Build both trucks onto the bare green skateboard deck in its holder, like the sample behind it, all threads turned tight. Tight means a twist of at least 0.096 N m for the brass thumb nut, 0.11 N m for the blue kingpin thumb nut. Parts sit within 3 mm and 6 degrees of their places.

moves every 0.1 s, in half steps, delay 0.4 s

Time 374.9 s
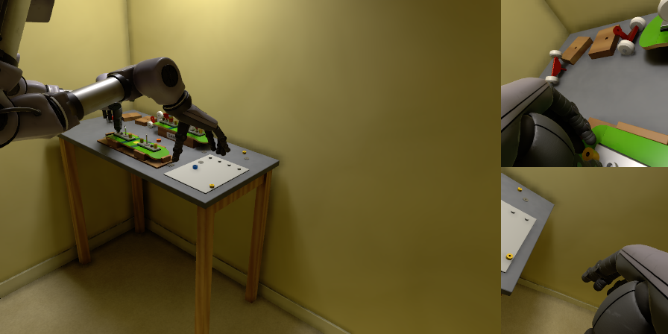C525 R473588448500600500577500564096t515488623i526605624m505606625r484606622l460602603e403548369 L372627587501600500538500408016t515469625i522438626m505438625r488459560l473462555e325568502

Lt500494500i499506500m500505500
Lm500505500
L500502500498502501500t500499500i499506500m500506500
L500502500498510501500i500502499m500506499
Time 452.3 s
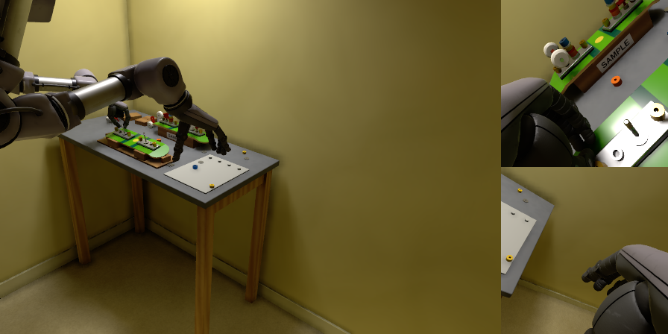C525 R473588449500600500577500564096t515488623i526605624m505606625r484606622l460602603e403548369 L373626589501600503429503430007t515457620i522436625m505435627r489460566l473463560e300563513

Lm500501500
Lt507529505
L493514483t506526503
Lt506527503
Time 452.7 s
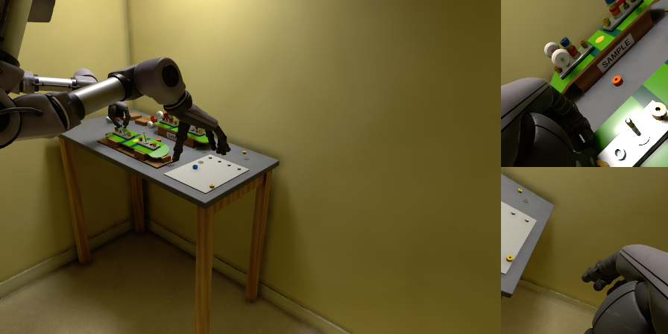C525 R473588449500600500577500564096t515488623i526605624m505606625r484606622l460602603e403548369 L373625589501600503429503430006t516457620i522436625m505436626r489460566l473463560e300563513

Lt505528503m500499500
Lt505532502i500498501m500497500
Lt505532501i500498500
Lt504533501i500498500
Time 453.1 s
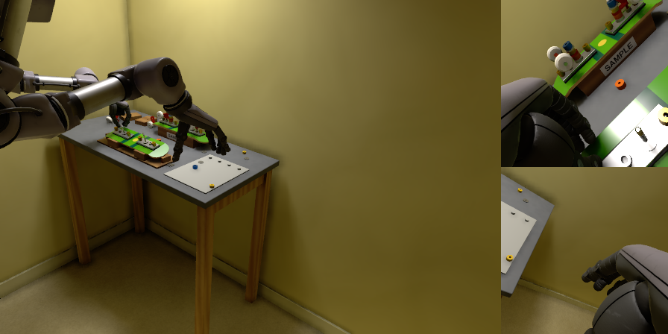C525 R473588449500600500577500564096t515488623i526605624m505606625r484606622l460602603e403548369 L374624591501600505428504430013t517465624i522436625m505437626r489460566l473463560e300563514

Lt504533501
Lt504533500
Lt503533500
Lt503533500
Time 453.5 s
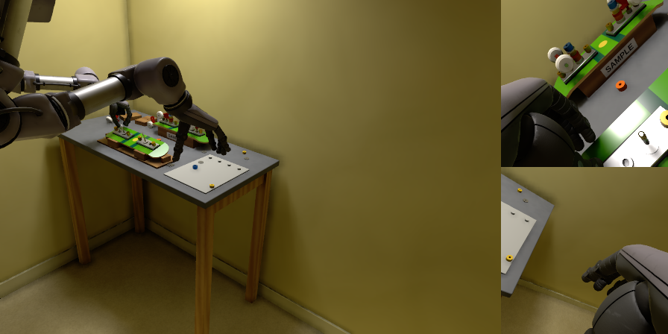C525 R473588449500600500577500564096t515488623i526605624m505606625r484606622l460602603e403548369 L374624591502600505428505431018t517468624i522435625m505435626r489460566l473463560e300563514

hold
Lt502532501
hold
Lt502533501
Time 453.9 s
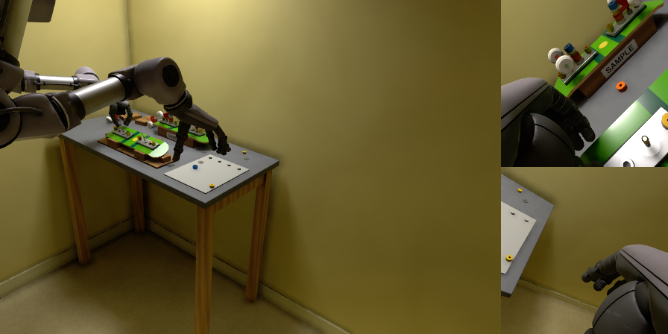C525 R473588449500600500577500564096t515488623i526605624m505606625r484606622l460602603e403548369 L375623591502600505428504430022t517471623i522434625m505434626r489460566l473463560e300563514

Lt501533501
hold
hold
L493510490497500502500
L499498498498500501500t500532500
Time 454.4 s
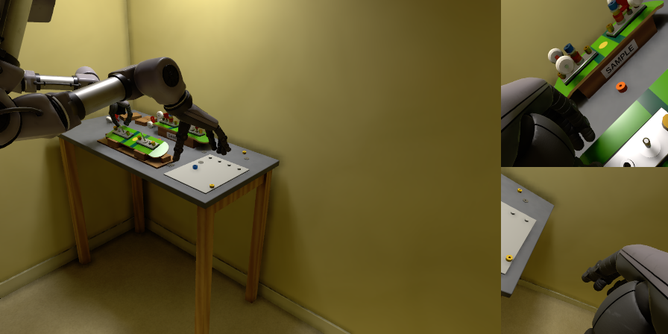C525 R473588449500600500577500564096t515488623i526605624m505606625r484606622l460602603e403548369 L375623591502600504428504430023t517472624i522434625m505434626r489460566l473463560e300563514

L499498498
L495504493503500500500t499521499
Lt498516500
L491510491500500500500t498512500
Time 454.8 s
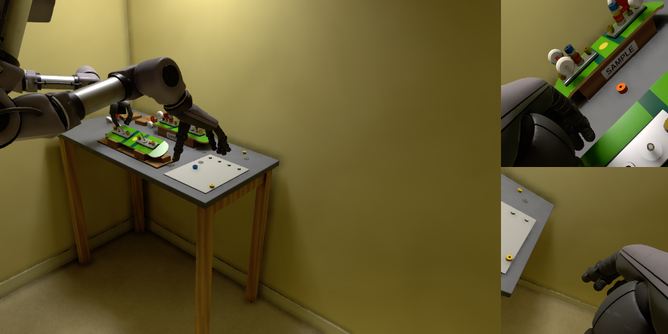C525 R473588448500600500577500564096t515488623i526605624m505606625r484606622l460602603e403548369 L375622591501600504428504431029t517478625i522434625m505434626r489460566l473463560e301563514

Lt498509500
Lt498507499
Lt497505499
Lt497505500
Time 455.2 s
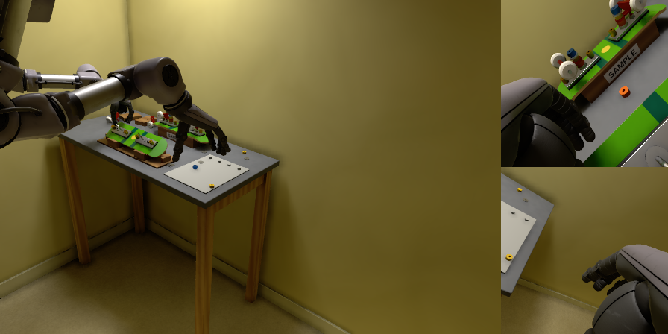C525 R473588448500600500577500564096t515488623i526605624m505606625r484606622l460602603e403548369 L376621592502600505428505431037t517486626i522434625m505434626r489460566l473463560e301563515

L495506496t497504500
Lt498502500
Lt498502500
Lt498501500
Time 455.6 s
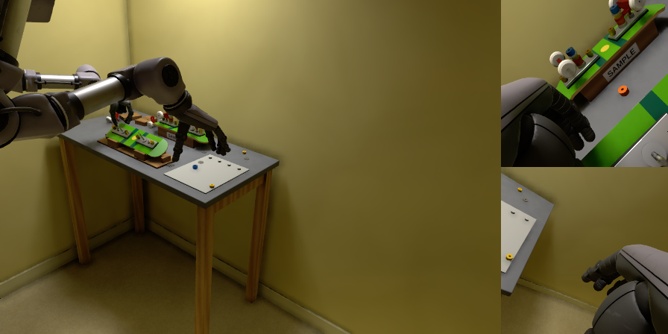C525 R473588448500600500577500564096t515488623i526605624m505606625r484606622l460602603e403548369 L376622591502600505428505431032t515481626i522434625m505434626r489460566l473463560e301563515

Lt499501500
Lt499501500
Lt500501500
Lt502497499i500499500
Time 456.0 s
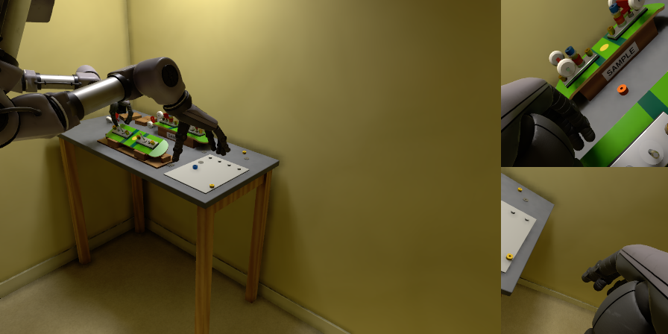C525 R473588448500600500577500564096t515488623i526605624m505606625r484606622l460602603e403548369 L375622591502600505428504431029t514478625i522434625m505434626r489460566l473463560e301563515

Lt502505501i501491502m500506495
Lt501518502i502478503m500518480
Lt500531500i503469500m500521463
Lt500530497i503473497m500513460
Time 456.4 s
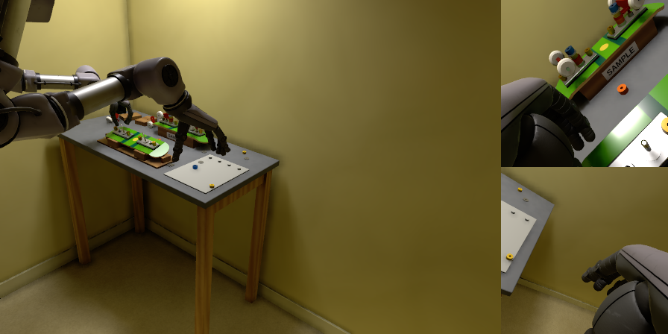C525 R473588448500600500577500564096t515488623i526605624m505606625r484606622l460602603e403548369 L375622591502600505428504431026t513475625i522434625m505434626r489460566l473463560e301563515

Lt500519496m500503473
Lm500500488
Lm500500495
Lm500500498
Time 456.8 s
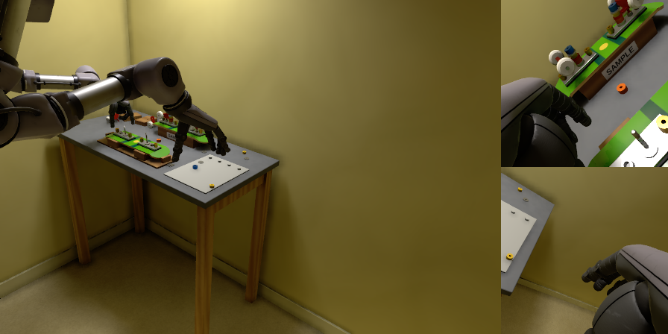C525 R473588448500600500577500564096t515488623i526605624m505606625r484606622l460602603e403548369 L375622591502600504428504431059t515503625i525401626m505457587r489460566l473463560e301563515

hold
hold
hold
hold
L516498501t500493502i499503501
